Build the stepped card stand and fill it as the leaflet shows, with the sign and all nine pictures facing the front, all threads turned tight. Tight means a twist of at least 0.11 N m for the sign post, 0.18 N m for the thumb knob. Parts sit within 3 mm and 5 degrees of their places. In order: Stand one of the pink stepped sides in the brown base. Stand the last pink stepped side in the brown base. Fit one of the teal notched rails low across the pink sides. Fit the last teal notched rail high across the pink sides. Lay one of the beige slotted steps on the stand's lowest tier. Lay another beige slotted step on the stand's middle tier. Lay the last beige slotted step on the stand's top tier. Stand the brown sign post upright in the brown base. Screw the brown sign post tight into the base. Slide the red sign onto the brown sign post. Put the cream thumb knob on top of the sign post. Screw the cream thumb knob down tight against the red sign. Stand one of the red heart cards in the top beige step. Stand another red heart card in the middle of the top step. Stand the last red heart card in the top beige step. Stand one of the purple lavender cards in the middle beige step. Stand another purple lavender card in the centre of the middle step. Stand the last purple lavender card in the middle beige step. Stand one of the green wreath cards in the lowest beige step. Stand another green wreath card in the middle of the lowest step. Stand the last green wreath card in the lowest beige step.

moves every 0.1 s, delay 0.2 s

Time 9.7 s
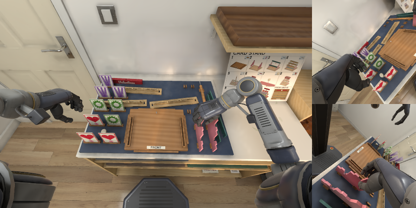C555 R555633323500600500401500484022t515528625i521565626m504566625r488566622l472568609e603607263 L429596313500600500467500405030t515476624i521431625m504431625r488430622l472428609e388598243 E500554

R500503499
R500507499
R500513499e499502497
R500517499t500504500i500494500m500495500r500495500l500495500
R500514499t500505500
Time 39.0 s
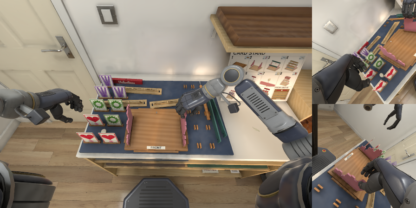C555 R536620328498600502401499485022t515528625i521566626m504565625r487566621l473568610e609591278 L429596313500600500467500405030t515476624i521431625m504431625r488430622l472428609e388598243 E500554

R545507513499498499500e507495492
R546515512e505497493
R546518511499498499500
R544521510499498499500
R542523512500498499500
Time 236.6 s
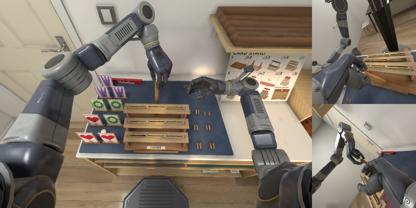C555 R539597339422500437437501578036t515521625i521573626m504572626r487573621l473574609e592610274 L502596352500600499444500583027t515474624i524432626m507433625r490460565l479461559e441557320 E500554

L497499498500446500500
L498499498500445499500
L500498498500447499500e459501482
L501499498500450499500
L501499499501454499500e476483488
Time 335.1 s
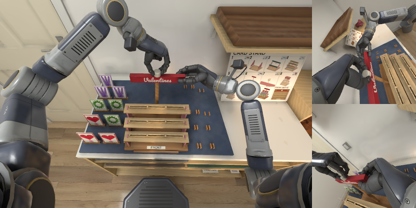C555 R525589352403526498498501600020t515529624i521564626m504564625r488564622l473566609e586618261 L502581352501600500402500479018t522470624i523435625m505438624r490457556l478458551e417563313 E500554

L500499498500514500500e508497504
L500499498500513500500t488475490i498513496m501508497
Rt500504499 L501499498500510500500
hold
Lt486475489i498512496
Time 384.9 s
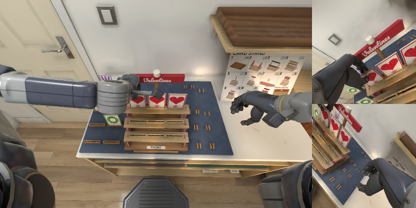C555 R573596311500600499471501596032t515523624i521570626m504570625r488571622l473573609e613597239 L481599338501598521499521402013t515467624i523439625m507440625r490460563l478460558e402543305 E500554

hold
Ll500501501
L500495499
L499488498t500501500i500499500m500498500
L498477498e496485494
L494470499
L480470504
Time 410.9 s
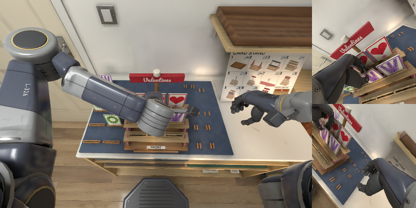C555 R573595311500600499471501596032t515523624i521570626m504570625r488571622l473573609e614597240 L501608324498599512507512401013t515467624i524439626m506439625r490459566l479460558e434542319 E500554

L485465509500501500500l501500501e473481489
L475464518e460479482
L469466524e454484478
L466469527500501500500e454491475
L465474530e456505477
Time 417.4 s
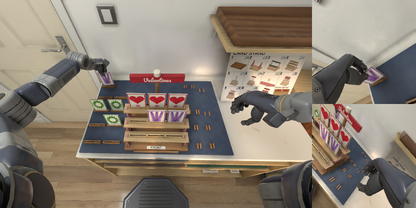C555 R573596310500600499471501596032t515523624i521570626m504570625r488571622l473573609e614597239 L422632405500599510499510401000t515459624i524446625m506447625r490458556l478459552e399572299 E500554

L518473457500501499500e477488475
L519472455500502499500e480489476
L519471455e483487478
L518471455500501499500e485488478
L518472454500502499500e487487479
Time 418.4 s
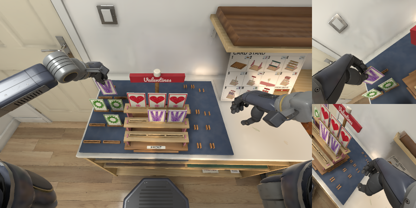C555 R573595311500600499471501596032t515523624i521570626m504570625r488571622l473573609e614597240 L441604360502599512496512401000t515459624i524446625m506447625r490457556l478458551e379558275 E500554

L529484455e501489504
L535489460500501500500e508488519
L542496464
L546502469
L547508474499501500500
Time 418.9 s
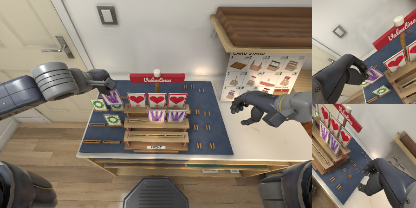C555 R574595311500600499471501596032t515523624i521570626m504570625r488571622l473573609e614596240 L456594336503599513494513401000t516460625i524446625m509448625r490457556l478458551e379552276 E500554

L541514481e538501550
L532518488i498508497m496511494e534503538
Re500500500 L517517496e520506520
L505513501e504507506
L499508501e499503500
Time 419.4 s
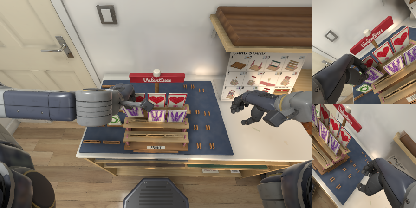C555 R573595311500600499471501596032t515523624i521570626m504570625r488571622l473573609e614596240 L478599324502599512493512401000t515459624i524446625m508447625r490457556l478458551e397550301 E500554

hold
hold
hold
L500499499
hold
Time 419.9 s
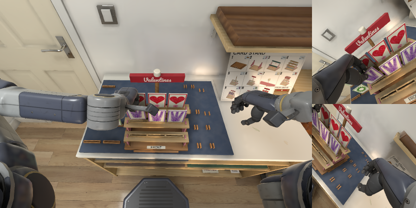C555 R574595311500600499471501596032t515523624i521570626m504570625r488571622l473573609e614596240 L480603325502599512493512401000t515459624i524446625m505447625r490457556l478458551e399553303 E500554

hold
hold
hold
L498502500498501498500
L497504500496502497500
L497505500497502498500
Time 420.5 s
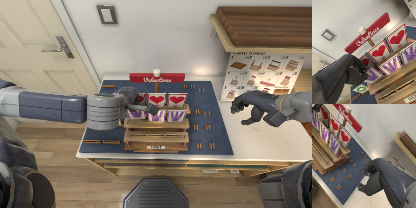C555 R573595311500600499471501596032t515523624i521570626m504570625r488571622l473573609e614596239 L480603325503599511493512401000t515459624i524446625m505447625r490457556l478458551e398552303 E500554

L498506499
L500506499500500501500
L501504499
L501502499500500501500
Lt500481493m500512493
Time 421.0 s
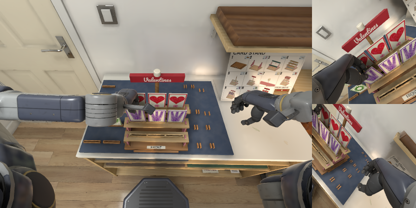C555 R573595311500600499471501596032t515523624i521570626m504570625r488571622l473573609e614596240 L479607325504600508491508401000t515459624i524446625m505447625r490457556l478458551e395555300 E500554

hold
hold
hold
L502502499500500502500
L504504499501500504500
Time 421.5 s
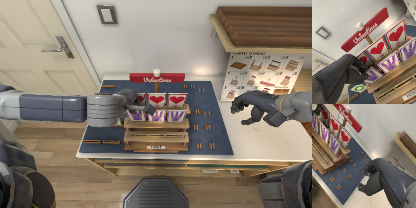C555 R573595311500600499471501596032t515523624i521570626m504570625r488571622l473573609e614596240 L479607325504600507491508401000t515460625i524446625m507447625r490457556l478458551e396555300 E500554

L503504499501500504500
L501504499
L500503499
hold
hold
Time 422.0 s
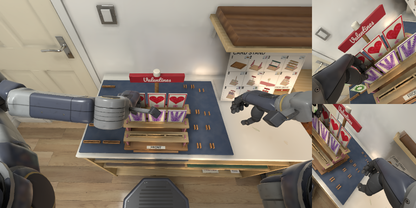C555 R573595311500600499471501596032t515523624i521570626m504570625r488571622l473573609e614596239 L480609325499600508491508401000t514460625i524446625m507447625r490457556l478458551e400555304 E500554

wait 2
Lt500490497i499504499m499506497
Lt501500500i500501500m500501500
Lt500501500i500498500m500499500
Lt500502500i500497500m500497500
Lt500503500i500496500m500496500
Lt500507499i500494500m500493500r500501502l500501501
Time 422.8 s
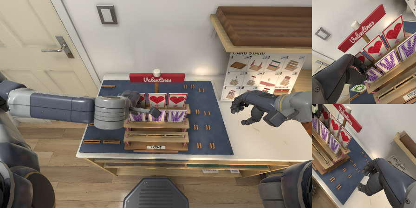C555 R573595311500600499471501596032t515523624i521570626m504570625r488571622l473573609e614596240 L480609325499600508491508401001t515462625i524445625m507447625r490457556l478458551e400555304 E500554

Lt500505499i500497500m500495500r500502506l501503503
Lr500502506l501502505
Lr500500502
Lr500501503l500500502
Lr500501503l500500502
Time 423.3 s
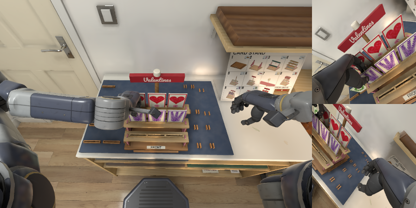C555 R573595311500600499471501596032t515523624i521570626m504570625r488571622l473573609e614596239 L480609325499600508491508401013t515467624i524440625m507439625r490459561l479461554e400555304 E500554

Li500499500
Lr500500502l501500502
hold
Lr500499502l501500502
hold
Ll500500501
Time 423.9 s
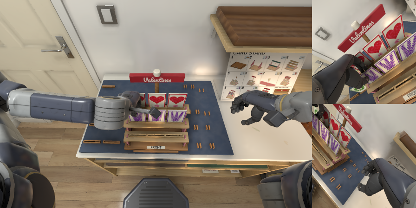C555 R573595311500600499471501596032t515523624i521570626m504570625r488571622l473573609e614596239 L480609325499600508491508401013t515468624i524439625m507439625r490460565l479461559e400555304 E500554

L499500499
hold
L499500499
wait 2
R499497499e499498500 L499497499e500496500
R499492499e499492500 L499491499e500490500
R500484499e500484500 L500484499e500483500
R500477498e502478502 L500478499e500479500
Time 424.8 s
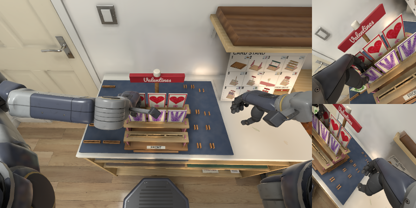C555 R573595311500600499471501596032t515523624i521570626m504570625r488571622l473573609e614596239 L480610325499600508491508401013t515468624i524439625m507439625r490459566l479461560e400555304 E500554

R499473498e504474505 L500473499e499477499
R499477499e502477503 L499476499e499480499
R500479499e500479501 L499479499e499480499
R500479499e500480501 L499480499e500480500
R500480499e500480501 L500480499e500480500
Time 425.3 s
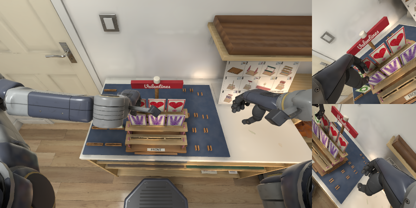C555 R573594311500600499471501596032t515523624i521570626m504570625r488571622l473573609e615595240 L480608325499600508491508401013t515468624i524439625m507439625r490459566l479461560e400554304 E500554

R499484499e498484498 L500484498e500483500
R499491499e495490496 L500492498e500488500
Re497497498
L499500499
hold
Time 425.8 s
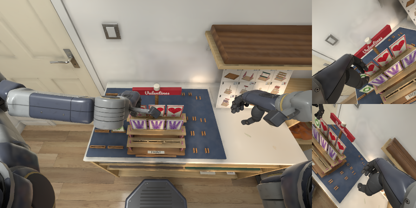C555 R573596311500600499471501596032t515523624i521570626m504570625r488571622l473573609e614596239 L480610325499600508491508401013t515468624i524439625m507439625r490459566l479461560e400555304 E500554

R500499499
Lm500499500
L496501499
L491504499
L482510498501499499500
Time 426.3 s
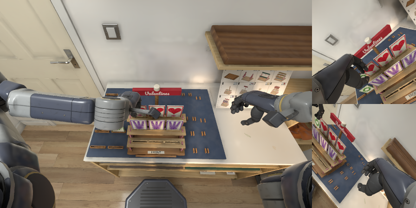C555 R573596311500600499471501596032t515523624i521570626m504570625r488571622l473573609e614597239 L480610325499600508491508401014t515468624i524439625m507439625r490459566l479461560e400555304 E500554

L472516499e474502472
L464522502501499499500
L458527505501498500500
L458531508500498500500
L462534511500498499500e481506462
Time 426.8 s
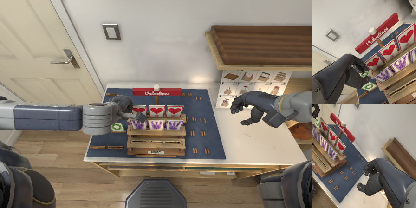C555 R573596311500600499471501596032t515523624i521570626m504570625r488571622l473573609e613597239 L468617326500600509492509401014t515468624i524439625m507438625r490459566l479461560e388557291 E500554

L466537514501498499500e488509471
L471539515501498500500e493516479
L479539513501498500500e498522487
L487538509501498499500e502524493
L494529504
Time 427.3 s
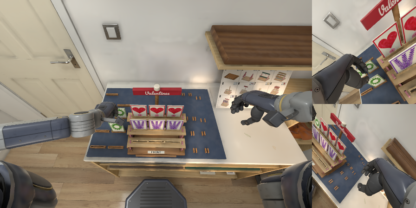C555 R574596311500600499471501596032t515523624i521570626m504570625r488571622l473573609e614596240 L449637333500600510496510401014t515468624i524439625m507438625r490459566l479461560e378562273 E500554

L499518501
L500509500
hold
hold
hold
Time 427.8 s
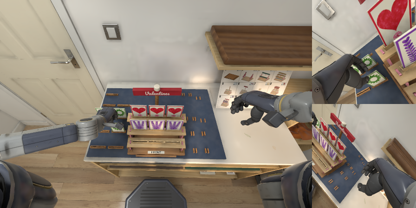C555 R574596311500600499471501596032t515523624i521570626m504570625r488571622l473573609e614597239 L445651336501599511498511401014t515468624i524439625m507438625r490459566l479461560e380572270 E500554

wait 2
L500503499
L499507499500499500500
L499513500
L499516501t500497500i500504500m500504500
L500514500t500496500i500505500m500505500
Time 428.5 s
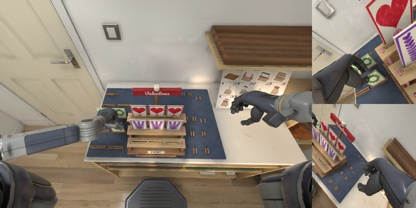C555 R574596311500600499471501596032t515523624i521570626m504570625r488571622l473573609e614597239 L445654336501599511499511401014t515468624i524439625m507438625r490459566l479461560e380573270 E500554

L500509500t500496500i500505500m500505500e503506502
L500504499t500496500i499505500m500505500e502502503
Lt500496500i499505500m500505500
Lt500496500i500505500m500505500
Lt500497499i500502499m499502499
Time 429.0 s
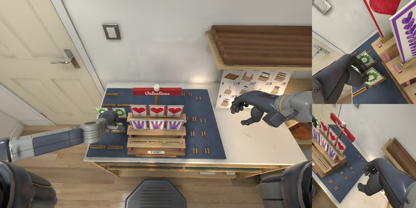C555 R574596311500600499471501596032t515523624i521570626m504570625r488571622l473573609e614596239 L445659336501599511499511401002t515463624i524445626m507445626r490459566l479461560e381578270 E500554

Lt501490496i499505497m499504497r500500498l500499498
L500499499t502482492i498508496m499507495r500500497l501500497
L500495499t502481492m499508495r500500497l501500497
L500490499i497509497m499509496r500500497l501499497
L500488499t502483493i497509496r500500497l501500498
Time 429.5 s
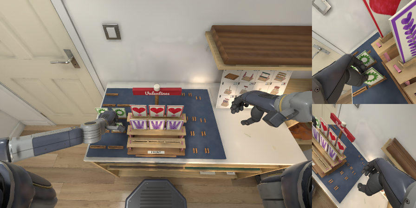C555 R574596311500600499471501596032t515523624i521570626m504570625r488571622l473573609e614596239 L445659336501599511499511401000t515460623i524447625m506447625r490459564l479461557e381578270 E500554

L500489499r500500497l500500498
L500493499r500500497l500500498
hold
Lr500499497l500499498
hold
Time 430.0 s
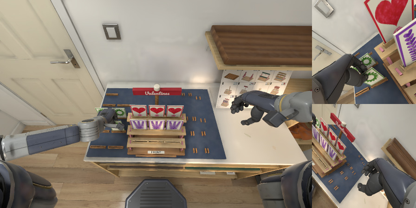C555 R574596311500600499471501596032t515523624i521570626m504570625r488571622l473573609e614596239 L445654336501599511499511401000t515460623i523448625m506447625r490460560l479460554e380574270 E500554

hold
L500494499r500499499l500499499
L501487498
L503477497e497483505
L504467496r499499499e497477506
L506457495e496471505
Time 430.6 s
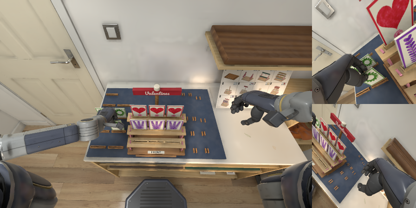C555 R574596311500600499471501596032t515523624i521570626m504570625r488571622l473573609e614596239 L445651336501599511499511401000t515460623i523448625m506447625r490458557l478459551e380573270 E500554

L507451494e497466505
L507449494e497463504
L507449494e500461502
L508449493501500499500e501460500
L511450492e504462501
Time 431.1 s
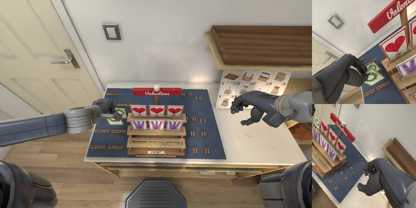C555 R574596311500600499471501596032t515523624i521570626m504570625r488571622l473573609e614597239 L448628334501599511499511401000t515460623i523448625m506448625r489457556l478458551e378556272 E500554

L519455489e508473510
L529463485e510492523
L538476482e520503542
L544489480500500499500e534504556
L548499480501500499500e545502563
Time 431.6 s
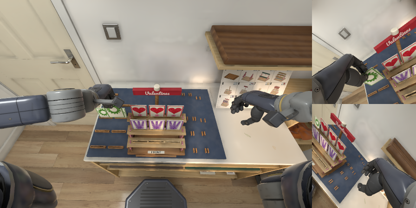C555 R574595311500600500471500596032t515523624i521570626m504570625r488571622l473573609e614597240 L458602329502599512499512401000t515460623i523448625m506448625r489457556l478458551e381540277 E500554

L548506480e558499562
L547512481501501499500e565501553
L547515482e570508544
L546519483e571517535
L544523484e568521525
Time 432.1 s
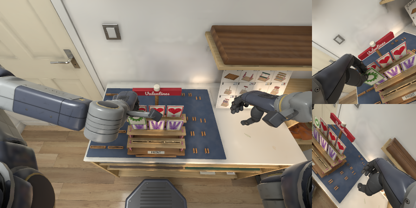C555 R573596311500600499471501596032t515523624i521570626m504570625r488571622l473573609e614597239 L483603318503599513499513401000t515460623i523448625m506448625r489457556l478458551e408542308 E500554

L541527487e559524516
Re500500501 L539531489501501499500e553526508
L538534490e548526503
L534534492e541524499
L526533497500500499500e529522496
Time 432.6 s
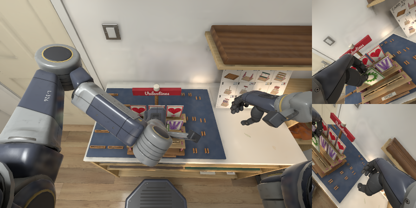C555 R573596311500600499471501596032t515523624i521570626m504570625r488571622l473573609e613597239 L507616311504599514498514401000t515460623i523448625m506448625r489457556l478458551e443553321 E500554

L518530501e517519496
L509522503e507511498
L502514503e502505499
hold
hold
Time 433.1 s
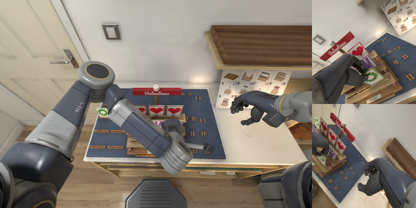C555 R573596311500600499471501596032t515523624i521570626m504570625r488571622l473573609e613597239 L520633310504599514498514401000t515460623i523448625m506448625r489457556l478458551e457564320 E500554

L499499499
Lt501483493i498509496m500509495
hold
hold
hold
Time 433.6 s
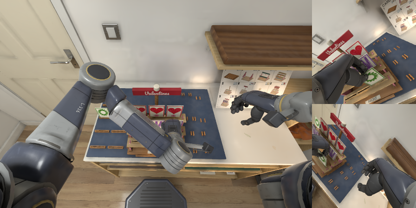C555 R573596311500600499471501596032t515523624i521570626m504570625r488571622l473573609e613597239 L520635311505599514498514401000t515460623i523448625m506448625r489457556l478458551e457564320 E500554

L498502499501500499500
L498504500502500499500
L498506499
L499506499
L500505499500500501500
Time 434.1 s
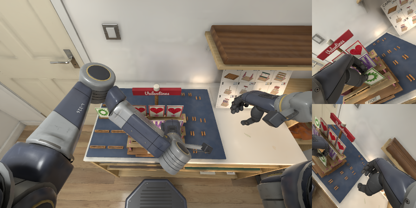C555 R573596311500600499471501596032t515523624i521570626m504570625r488571622l473573609e613597239 L520636311506599516498516401000t515460623i524448625m507448625r489457556l478458551e457565319 E500554

L500504499500500502500
L499503499
hold
hold
L499499499
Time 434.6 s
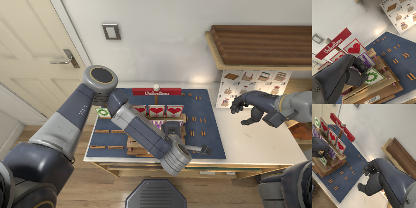C555 R573596311500600499471501596032t515523624i521570626m504570625r488571622l473573609e613597239 L520639311504599516498516401000t515460623i524448625m507448625r489457556l478458551e459567319 E500554

hold
L502501499500500502500
L504503499500500504500
L503504498501500503500
L500505499
L499503499
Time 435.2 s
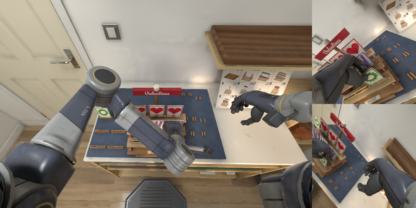C555 R573596311500600499471501596032t515523624i521570626m504570625r488571622l473573609e613597239 L521640311500599516497516401000t515460623i524448625m507448625r489457556l478458551e461567319 E500554

hold
hold
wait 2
Lt501491497i499504498m499504498
Lt500501500i500501500m500501500
Lt500502500i500499500m500499500
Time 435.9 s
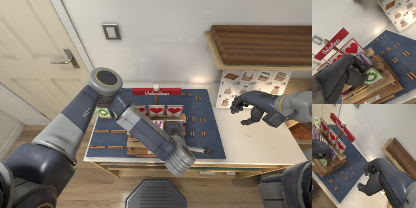C555 R573596311500600499471501596032t515523624i521570626m504570625r488571622l473573609e613597240 L522641311500599516497516401000t515461624i524448625m507447625r489457556l478458551e462568318 E500554

Lt500502500i500497500m500497500
Lt500503500i500496500m500496500
Lt500504500i500494500m500494500r500501502l500501501
Lt500503500m500495500r500501504l500501504
Ll500501503
Lr500501506l501501505
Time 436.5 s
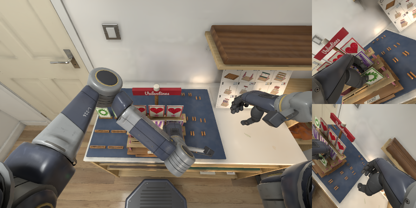C555 R573596311500600499471501596032t515523624i521570626m504570625r488571622l473573609e613597239 L521641311500599516497516401008t515465624i524443625m507443625r490458557l478459551e462568318 E500554

Li500499500
Lr500501504l501501504
Lr500500502l500500502
Lr500500502
L499497499
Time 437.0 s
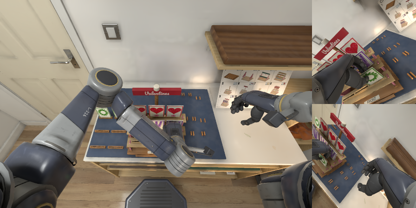C555 R573596311500600499471501596032t515523624i521570626m504570625r488571622l473573609e613597239 L521641311500599516497516401012t515467624i524439625m507439625r490460565l478461559e462568318 E500554

L499492498
L497483498t500502500i500499500m500499500e499489502
L493474499e494482504
L483471501
L468472504
L456475506499500500500e454478504
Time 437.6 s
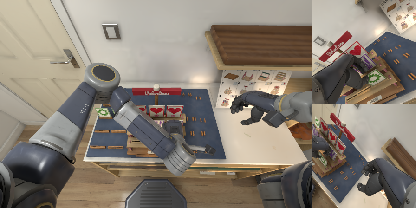C555 R573596311500600499471501596032t515523624i521570626m504570625r488571622l473573609e613597239 L520634311500599517497517401014t515468624i524439625m507439625r490460566l478460559e460564319 E500554

L451478508e447476500
L451480508499500500500e442477494
L451482509e439474487
L451484511499499500500e436472479
L451486513e433470470
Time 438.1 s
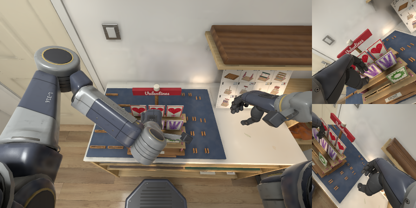C555 R573596311500600499471501596032t515523624i521570626m504570625r488571622l473573609e614597239 L498621315500599515497515401015t515469624i524439625m507439625r490460566l478460559e435552320 E500554

L452490517499500500500e435473459
L453496521499500500500e441476453
L456503526499500500500e450491453
L462511532e461508461
L468519535
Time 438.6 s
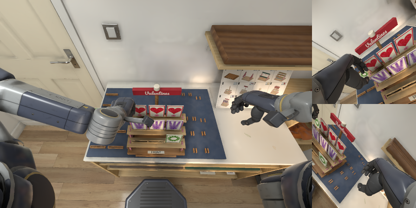C555 R573595311500600499471500596032t515523624i521570626m504570625r488571622l473573609e614597239 L472615324500599513498513401015t515469624i524438625m507439625r490460566l478460559e400537301 E500554

L470524536499500500500
L472527536
L474529534500499499500e495513497
L476532531
L479535529500500500500
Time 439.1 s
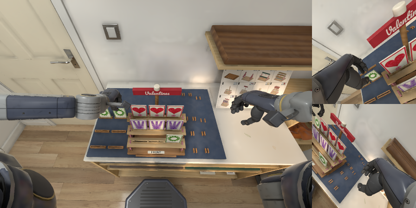C555 R574595311500600499471501596032t515523624i521570626m504570625r488571622l473573609e614597240 L454626343500599511497511401015t515469624i524438625m507439625r490460566l478460559e386542288 E500554

L483537524
L490536516e504529506
L495530509e504523505
L499519503
L500510500
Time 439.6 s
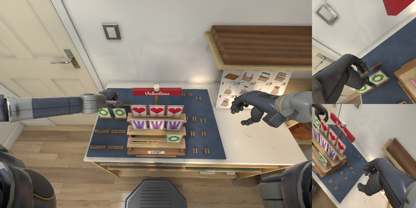C555 R574596311500600499471501596032t515523624i521570626m504570625r488571622l473573609e614597239 L444645358500599510498511401015t515469624i524438625m507439625r490460566l478460559e387554290 E500554

hold
L500500499
hold
hold
hold
hold
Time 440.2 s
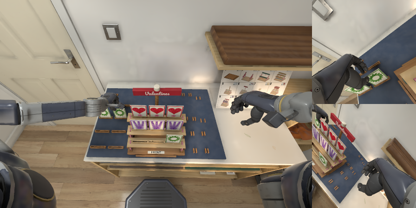C555 R574596311500600499471501596032t515523624i521570626m504570625r488571622l473573609e614597239 L443651359500599511498511401015t515469624i524438625m507439625r490460566l478460559e388560290 E500554

L500503500
L500507500500499500500
L500512500
L500516501499499500500t500497500i500503500m500504500
L499514501m500505500
L500509499t500497500i500504500m500505500
